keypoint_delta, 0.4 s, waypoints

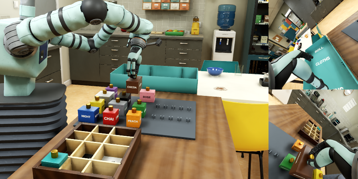R 5 256 1073, 1 100 1, -46 1 -89, 10, tips 11 29 105, 19 52 106, 3 50 105. L 15 198 1544, 0 100 0, -99 0 -12, 81, tips 13 10 103, 18 -89 104, 3 -90 105. Base. Camera 438, 0 28 96, 100 -1 0

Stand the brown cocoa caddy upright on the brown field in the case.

R435492368492500490501500507t501512497i499493498m500495498 L500500499500499501500499501 B500500500
